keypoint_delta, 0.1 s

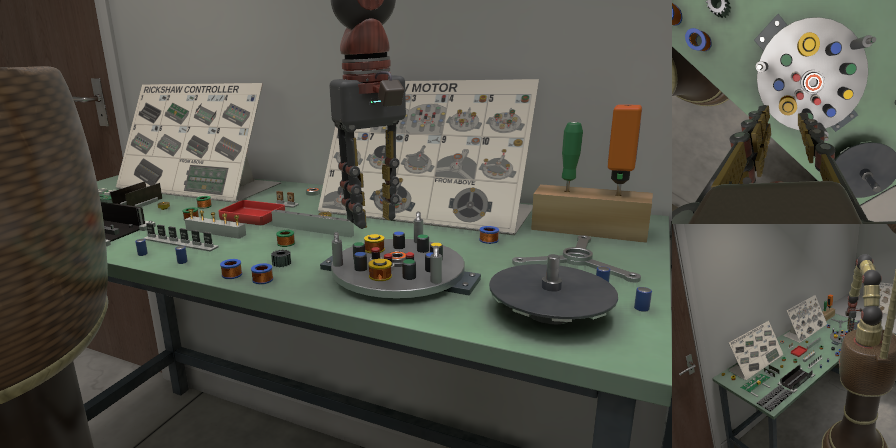R 39 231 746, 1 100 0, 94 -1 35, 37. Base. Camera 361, -2 32 95, 100 5 0

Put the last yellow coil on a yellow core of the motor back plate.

R502501497499499500499499500 B511510500
